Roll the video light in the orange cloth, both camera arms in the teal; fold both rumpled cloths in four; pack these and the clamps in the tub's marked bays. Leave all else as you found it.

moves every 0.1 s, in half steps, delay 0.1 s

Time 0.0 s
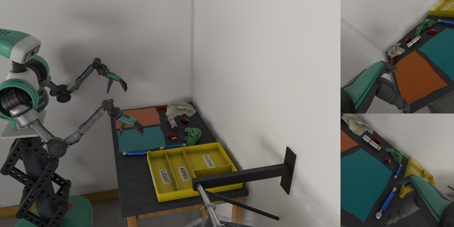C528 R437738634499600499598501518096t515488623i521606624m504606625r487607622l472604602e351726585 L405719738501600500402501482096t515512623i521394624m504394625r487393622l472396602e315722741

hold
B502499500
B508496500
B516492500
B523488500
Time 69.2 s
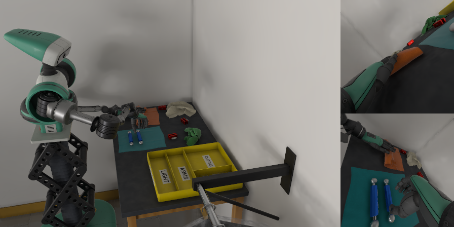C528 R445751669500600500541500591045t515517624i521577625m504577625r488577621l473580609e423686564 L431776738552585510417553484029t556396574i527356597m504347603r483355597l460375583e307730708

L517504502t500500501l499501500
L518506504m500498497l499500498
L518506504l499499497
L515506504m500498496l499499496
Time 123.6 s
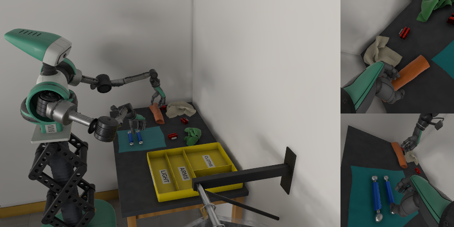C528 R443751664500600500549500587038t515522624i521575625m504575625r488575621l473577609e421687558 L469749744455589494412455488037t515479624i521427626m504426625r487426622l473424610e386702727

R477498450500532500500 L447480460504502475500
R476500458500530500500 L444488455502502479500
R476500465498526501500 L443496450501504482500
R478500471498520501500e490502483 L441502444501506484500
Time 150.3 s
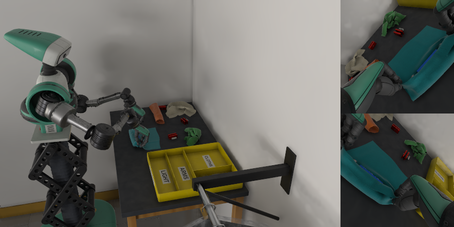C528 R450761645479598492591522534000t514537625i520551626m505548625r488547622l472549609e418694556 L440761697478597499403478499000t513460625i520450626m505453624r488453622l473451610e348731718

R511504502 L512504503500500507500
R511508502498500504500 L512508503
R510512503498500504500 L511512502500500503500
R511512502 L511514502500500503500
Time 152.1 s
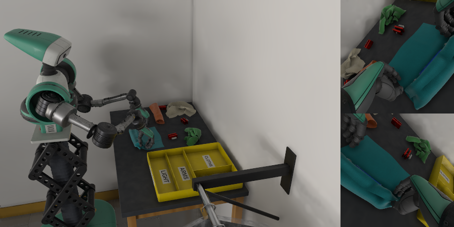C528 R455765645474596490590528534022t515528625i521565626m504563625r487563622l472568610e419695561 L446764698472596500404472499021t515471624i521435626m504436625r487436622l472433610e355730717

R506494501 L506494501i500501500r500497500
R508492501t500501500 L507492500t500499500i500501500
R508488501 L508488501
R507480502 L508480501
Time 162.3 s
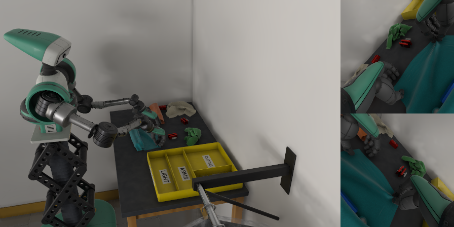C528 R475767653501600501584499554000t515539625i520551626m503549625r488547621l472549609e419697565 L463768698502600501400502508038t515478623i522423624m505426625r488429621l473427609e356730715

L500508500
Lt500502501i500502500m500501500
hold
Lt501501501
Lt501500501
hold
Lt501500501
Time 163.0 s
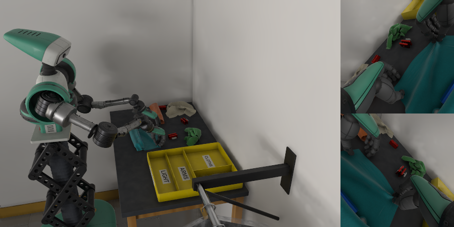C528 R475767653501600501584499554000t515539625i520551626m503549625r488547621l472549609e419697565 L463768698502600501400502508034t515479624i521430625m504430625r488429621l473427609e357730715

hold
Lt501499500
L497504500
L493498498497498500500
L490496497
L488496497
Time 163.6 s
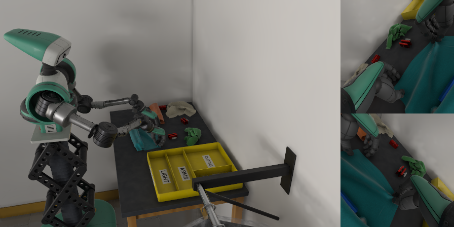C528 R475767654501600500584499554000t515539625i520551626m503549625r488547621l472549609e419697565 L462767697501600500400501507033t515477625i521430625m504430625r488429621l473427609e356730715

L488502497500500500500t500499500
L490508497
L496508498
hold
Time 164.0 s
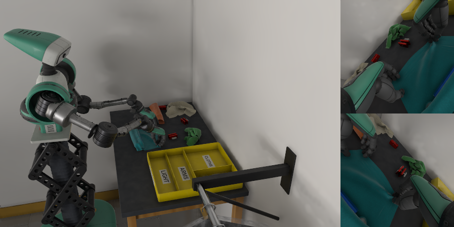C528 R475767653501600500584499554000t515539625i520551626m503549625r488547621l472549609e419697565 L460768697502600500400502507031t515476625i521430625m504430625r488429621l473427609e353731715

L500506500t500501500
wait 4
L500508500
hold
Lt500502500
hold
hold
hold
Lt500496500i500504500m500505500r500505500l500505500
L500508500500500503500
L503508500i500504500m500505500r500505500l500505500
Lt500496500i500504500m500505500r500505500l500505500
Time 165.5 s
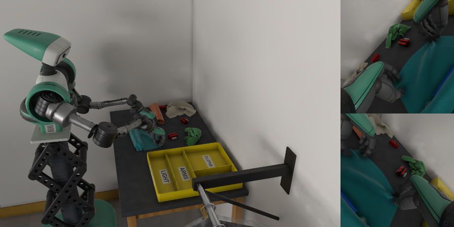C528 R475767653501600500584499554000t515539625i520551626m503549625r488547621l472549609e419697565 L460768697501600499400501507025t515474624i521433625m504434625r488434621l473432609e354731715

Lt500496500i500504500m500504500r500505500
Lt500496500i500504500m500504500r500505500l500505500
L502508499t500496500i500504500m500504500r500505500l500504500
Lt500496500i500504500m500504500r500505500l500504500
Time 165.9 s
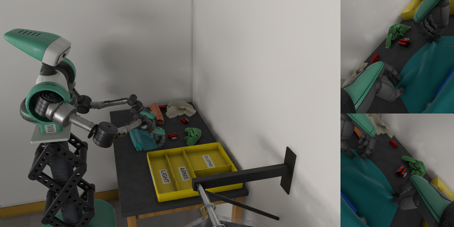C528 R475767653501600501584499554000t515539625i520551626m503549625r488547621l472549609e419697565 L460768697501600499400501507018t515471624i521437625m504439625r488439622l473436609e354731715

Lt500495500i500504500m500504500r500505500l500504500
L503508500t500495500i500504500m500504500r500505500l500504500
Lt500495500i500505500m500504500r500505500l500504500
Lt500495500i500505500m500504500r500505500l500504500
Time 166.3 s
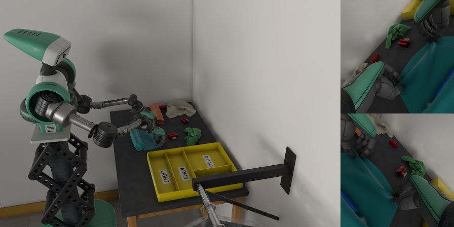C528 R475767653501600501584499554000t515539625i520551626m503549625r488547621l472549609e419697565 L461768697501600499400501507008t515467625i521443625m504445625r487446622l473442609e354731715

L502508499t500494500i500505500m500504500r500505500l500505500
Lt500494500i500505500m500505500r500505500l500505500
Lt500498499i500506499m500505499l500505500
L503508500i500506498m500506499
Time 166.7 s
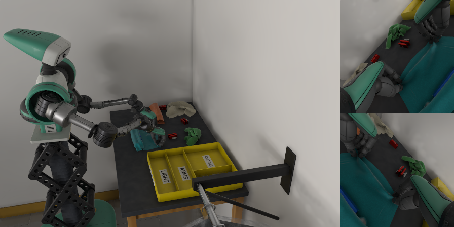C528 R475767653501600501584499554000t515539625i520551626m503549625r488547621l472549609e419697565 L461767696501600499400501507001t515464625i521448626m504448626r487452622l473448609e355730715

Lt500489497m500502498l500502500
Lt501481494i499507497m500503498
L500508500t502475492i499510496m501504497
hold
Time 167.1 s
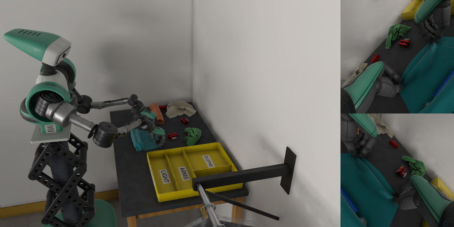C528 R475767653501600501584499554000t515539625i520551626m503549625r488547621l472549609e419697565 L461768696501600499400501507000t515463625i521449626m504449625r487453622l473451609e355730715

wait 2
R498500497500500500500 L500502500
R498492497 L499494498500500500500
R495482496502500496500 L496484498500500497500
R492474496 L494476499501500494500
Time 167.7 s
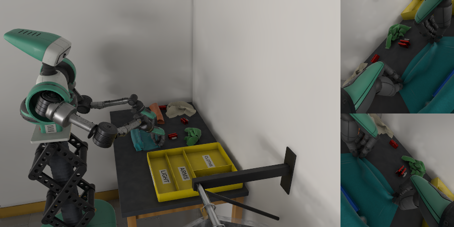C528 R474767653501600500584499554000t515539625i520551626m503549625r488547621l472549609e419697564 L461767696501600499400501507000t516462625i522448626m505449625r487453622l473451609e355730715

R486472495502498496500 L490474497501502494500
R485472496503498498500 L488474497501502494500
R485476496504500495500 L488478497501500494500
R485478496505500494500 L489480498500500493500
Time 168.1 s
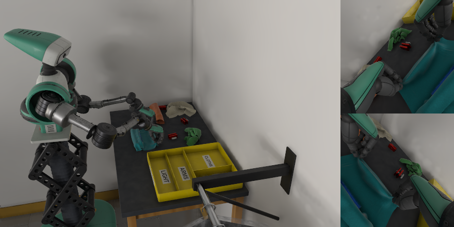C528 R472762652504600502584496554000t515539625i520551626m503549625r488547621l472549609e418696560 L460762696504600500400504508000t516462625i522448626m505449625r487453622l473451609e353731716

R481480494505500494500 L485480496498500491500
R478478494505500494500 L482478496498500491500
R475480494504500492500 L478482494498500491500
R475480494506500491500 L478484494500500490500
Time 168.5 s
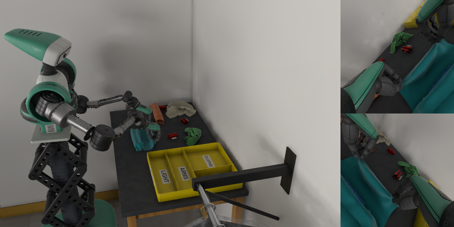C528 R469757652508599506584490554000t515539625i520551626m503549625r488547621l472549609e417696556 L457758695510599499401510508000t516462625i522448626m505449625r487453622l473451609e348731717

R472484493506500491500 L476486495500500490500
R471488492507500492500e489500476 L476488495500500490500
R470492493505500494500 L476492495500500490500
R472494493506500491500 L475496494500500490500
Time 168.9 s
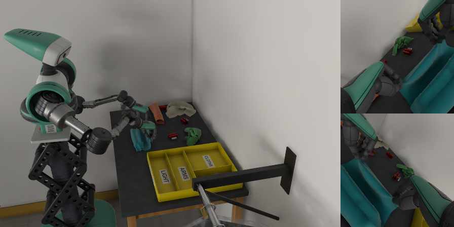C528 R464754650515598510583482553000t515539625i520551626m503549625r488547621l472549609e414696551 L452755694517598499402517507000t516462625i522448626m505449625r487453622l473451609e341732718

R472498493506500491500 L474498495499500488500
R471502492506500491500 L474502495499500488500
R470502493506500491500 L474502495499500488500
R470504493507500490500 L472502493499500488500
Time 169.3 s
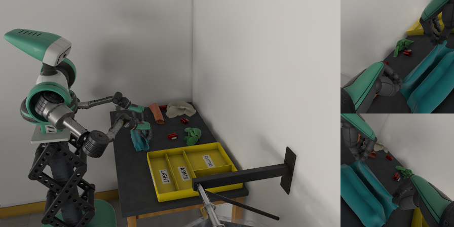C528 R459753649521597513581475552000t515539625i520551626m503549625r488547621l472549609e411698547 L448754693525597498403525507000t516462625i522448626m505449625r487453622l473451609e333733717

R470504493507500490500 L472504493499500488500
R468504491507500490500 L472504493500500487500
R468504491506500491500 L472504493500500487500
R470504493506500491500 L471504494499500488500
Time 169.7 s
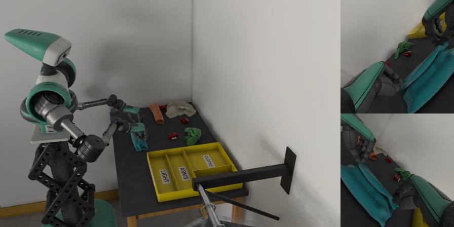C528 R453754648528594518579466551000t515539625i520551626m503549625r488547621l472549609e406701543 L442755692533594498406533507000t516461625i522448626m505449625r487453622l473451609e323732716

R470504493507500490500e481508484 L472506493499500488500
R471506492507500490500 L474506495499500488500
R472508493507498492500 L475508494499500488500m500506497
R471512492507500492500 L472508493500500490500
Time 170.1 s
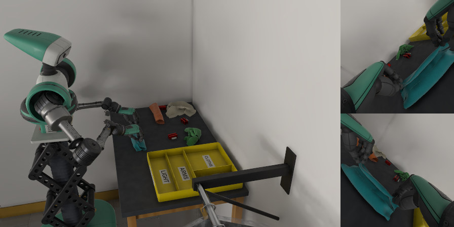C528 R447754646535591522577458549000t515539625i520551626m503549625r488547621l472549609e402703540 L437756691541591497409541507000t516461625i522448626m505449625r487453622l473451609e314731714

R472512493506500491500 L472510493500500490500
R471514494506500491500 L472512493499500488500
R472514493506500491500 L475512494499500488500
R474514492506500491500 L475514494500500490500
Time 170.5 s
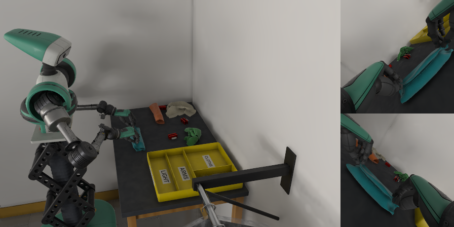C528 R441757645541588526574452548000t515539625i520551626m503549625r488547621l472549609e398706537 L432757689548588496413548506000t516461625i522448626m504449625r487453622l473451609e305728711

R475514494505500494500 L476514495500500493500
R475516494504500495500 L476514495501500494500
R476516495502500496500 L476516495501500494500
R478518494502500496500 L476518495499502496500
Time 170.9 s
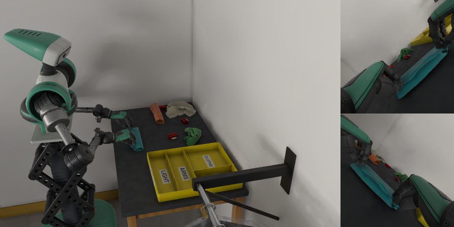C528 R436760644545585529571447546000t515539625i520551626m503549625r488547621l472549609e393709536 L427760688553585496416553506000t516461625i522448626m504449625r487453622l473451609e299726707

R479516496502500496500e492506499 L478518494499502496500
R481516494503500498500e494504499 L482516496
R485512496503500498500 L485514496500500497500
R488512497 L489512498
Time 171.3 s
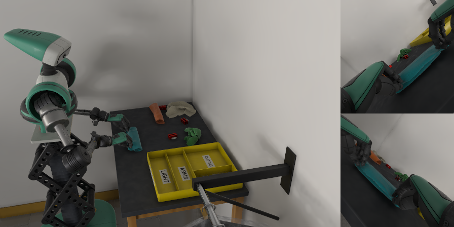C528 R432763643547583530570444545000t515539625i520551626m503549625r488547621l472549609e391710535 L423763687556583496417556507000t516461625i522448626m504449625r487453622l473451609e294724705

hold
hold
L500502500
hold
